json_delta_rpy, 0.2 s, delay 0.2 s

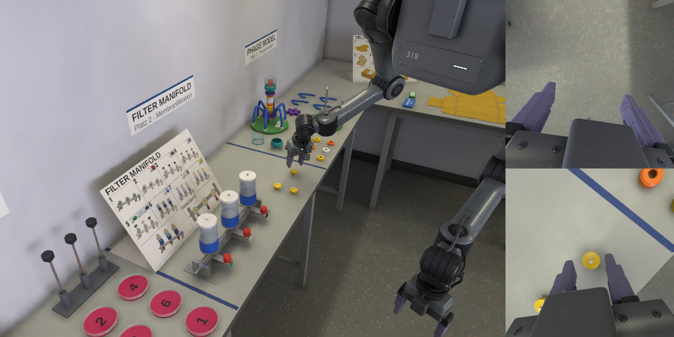R 145 -437 62, -10 -27 -96, -94 35 0, 43. L 438 275 61, 0 0 -100, 0 -100 0, 94. Base. Camera 1116 437 904, -54 -63 -56, -76 65 0

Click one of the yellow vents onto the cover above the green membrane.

{"right": {"position": {"x": 0.0, "y": -0.3, "z": -3.9}}}
